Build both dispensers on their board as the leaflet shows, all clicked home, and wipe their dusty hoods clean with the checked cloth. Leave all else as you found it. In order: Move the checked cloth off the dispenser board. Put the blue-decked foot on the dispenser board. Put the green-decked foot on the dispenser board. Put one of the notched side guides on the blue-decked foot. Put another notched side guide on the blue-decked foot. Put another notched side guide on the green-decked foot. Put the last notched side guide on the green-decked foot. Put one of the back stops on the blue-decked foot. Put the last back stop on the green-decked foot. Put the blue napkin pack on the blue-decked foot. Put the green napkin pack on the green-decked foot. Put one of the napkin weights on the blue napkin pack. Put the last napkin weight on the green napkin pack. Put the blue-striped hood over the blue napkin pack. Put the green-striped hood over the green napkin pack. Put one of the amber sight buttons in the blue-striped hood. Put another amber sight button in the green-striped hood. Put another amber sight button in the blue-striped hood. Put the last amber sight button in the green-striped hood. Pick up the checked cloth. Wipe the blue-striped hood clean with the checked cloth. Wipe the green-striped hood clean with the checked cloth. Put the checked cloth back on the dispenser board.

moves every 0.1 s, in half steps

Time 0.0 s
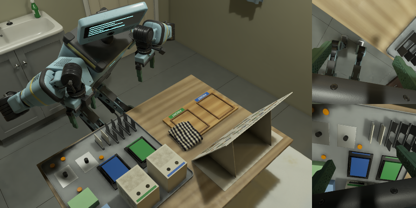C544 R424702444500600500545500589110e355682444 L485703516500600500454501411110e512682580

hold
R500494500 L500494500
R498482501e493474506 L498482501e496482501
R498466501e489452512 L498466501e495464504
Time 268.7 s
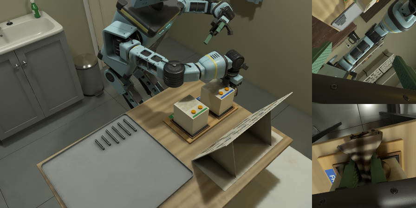C544 R592743519499600501564502423020e519688496 L572693579446520418538419455110e592704698

R550498434
R510496485
R469494538
R441494571e469494463
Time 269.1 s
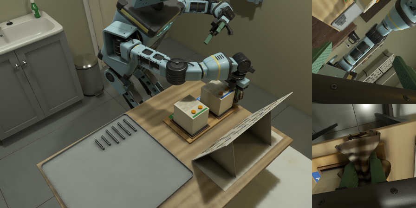C544 R596743515500600501564501423019e520688497 L572693579446520418538419455110e592704698

R432494582
R435492579
R448492565
R487492514501502502500
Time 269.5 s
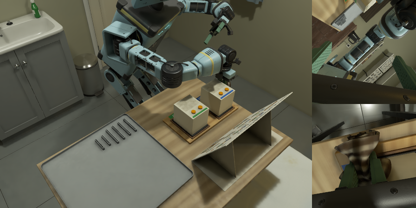C544 R582741531500600500564500423019e515687492 L572693579446520418538419455110e592704698

R532494460
R560494427
R567494414
R564492417
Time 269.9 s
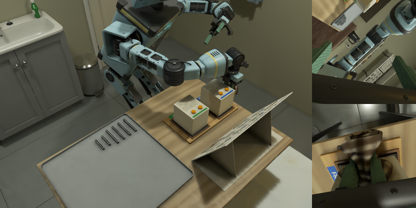C544 R592740519499600501563502423020e519686496 L572693579446520418538419455110e592704698

R552492433
R510492485
R469492536
R441492571
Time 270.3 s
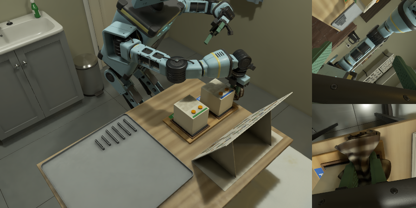C544 R595738515500600500564500423019e520685497 L572693579446520418538419455110e592704698

R432492582
R436494581
R450494564
R491494511
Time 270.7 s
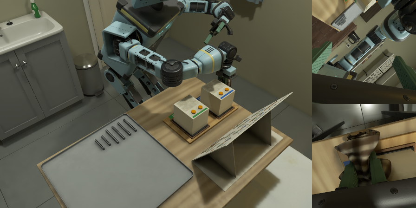C544 R582737531500600500564500423019e516685492 L572693579446520418538419455110e592704698

R532494460
R560492425
R566492417
R564492419
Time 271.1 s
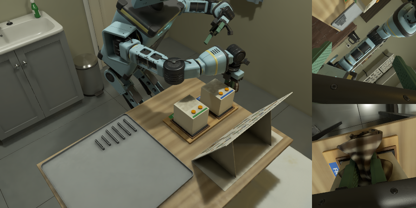C544 R592736519499600501563502423020e519684496 L572693579446520418538419455110e592704698

R550492436
R510492485
R469494538
R441494571
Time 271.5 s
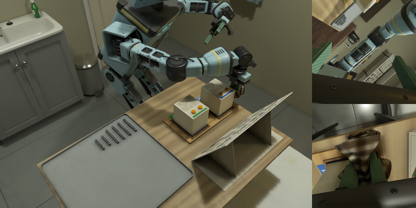C544 R596734515500600500564500423019e520683497 L572693579446520418538419455110e592704698

R432492584
R436494581e479494479
R449494562
R489494512
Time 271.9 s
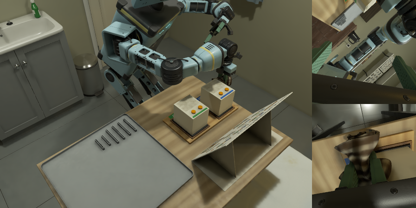C544 R583733530500600500564500423019e516682492 L572693579446520418538419455110e592704698

R532492460
R560492427
R568492416
R564492419
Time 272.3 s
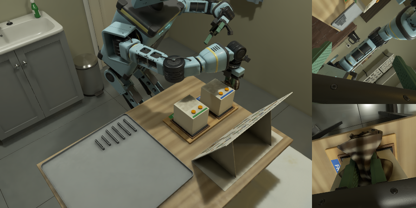C544 R592731519499600501563502423019e519681496 L572693579446520418538419455110e592704698

R550492436
R511494487
R469494538
R441494571
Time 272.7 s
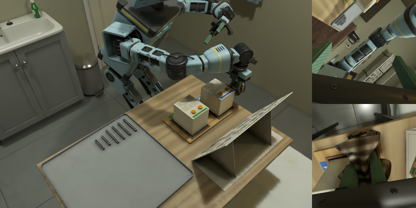C544 R596730515500600500564500423019e521680497 L572693579446520418538419455110e592704698

R432492584
R434494581
R449494562
R489498512
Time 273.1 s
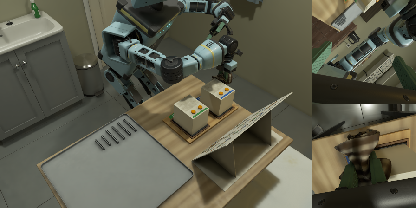C544 R582728531500600500564500423019e516681492 L572693579446520418538419455110e592704698

R532498460
R560500427
R568500416
R564500419
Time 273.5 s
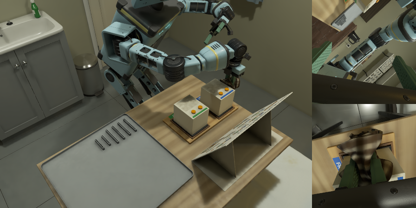C544 R592728519499600501563502423020e520680496 L572693579446520418538419455110e592704698

R553498431
R532500458
R512500482
hold
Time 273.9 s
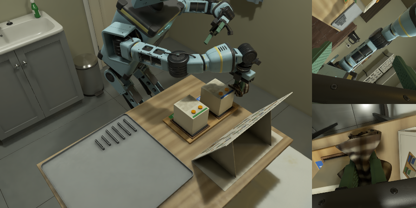C544 R600728510499600501564501423020e524679501 L572693579446520418538419455110e592704698

hold
hold
R502498501
R510488512
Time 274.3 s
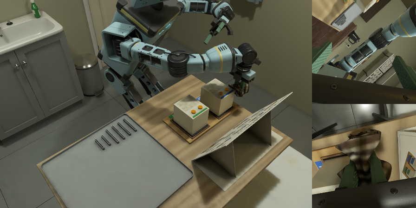C544 R600728510499600501563501423020e524679501 L572693579446520418538419455110e592704698

R513474525
R501452541
R481436549
R463434546
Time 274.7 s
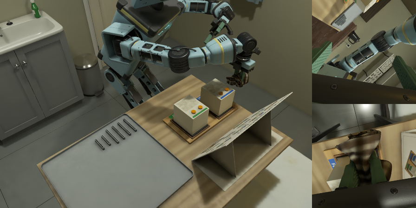C544 R599717518500600500564500423019e525675503 L572693579446520418538419455110e592704698

R453446532
R446470501
R440494473
R451520466
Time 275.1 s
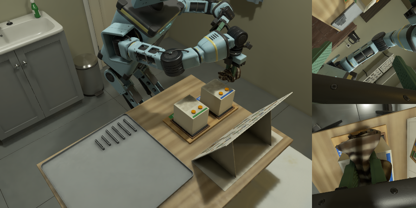C544 R587712517500600500564500423019e517672494 L572693579446520418538419455110e592704698

R466538474
R484542488
R495536495
R499522498
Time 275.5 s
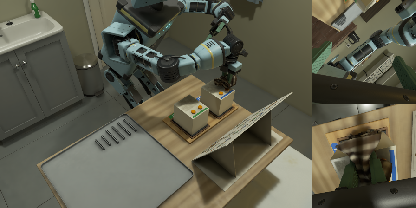C544 R584720515499600500564501423019e513677489 L572693579446520418538419455110e592704698

hold
hold
R479502483
R455502465
